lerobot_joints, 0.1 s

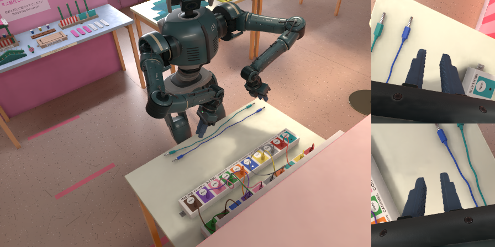R joints 84 30 -113 123 73 -101 24, 313 -189 133, 2 -50 -87, -95 25 -17, 22. L joints 92 31 -117 122 76 -96 14, 337 193 150, 5 47 -88, 98 14 13, 22. Torso joints 435. Base. Camera 1120 -735 1119, -63 37 -68, 58 81 -9
{"right_j1.pos": 84.1, "right_j2.pos": 30.0, "right_j3.pos": -112.9, "right_j4.pos": 123.1, "right_j5.pos": 73.0, "right_j6.pos": -101.4, "right_j7.pos": 24.3, "right_grip.pos": 20, "left_j1.pos": 92.1, "left_j2.pos": 30.7, "left_j3.pos": -116.7, "left_j4.pos": 122.4, "left_j5.pos": 76.0, "left_j6.pos": -95.7, "left_j7.pos": 13.8, "left_grip.pos": 20, "t1.pos": 435.2, "forward.pos": 0.0, "left.pos": 0.0, "turn_left.pos": 0.0}

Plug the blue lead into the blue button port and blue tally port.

{"right_j1.pos": 80.5, "right_j2.pos": 28.0, "right_j3.pos": -120.8, "right_j4.pos": 121.9, "right_j5.pos": 70.4, "right_j6.pos": -104.6, "right_j7.pos": 22.1, "right_grip.pos": 20, "left_j1.pos": 84.6, "left_j2.pos": 21.5, "left_j3.pos": -121.2, "left_j4.pos": 119.5, "left_j5.pos": 75.2, "left_j6.pos": -101.8, "left_j7.pos": 18.4, "left_grip.pos": 20, "t1.pos": 434.5, "forward.pos": -0.1, "left.pos": -0.2, "turn_left.pos": 0.0}
